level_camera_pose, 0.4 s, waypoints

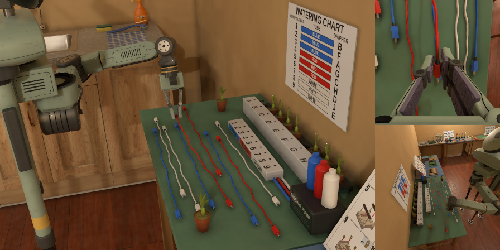R -82 645 1429, 8 96 -26, -99 4 -16, 13. Base. Camera 720, -3 44 90, 100 6 0
R479661607508596474401504484013 B500500500

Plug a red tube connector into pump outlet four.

R466631591513576437403496476000
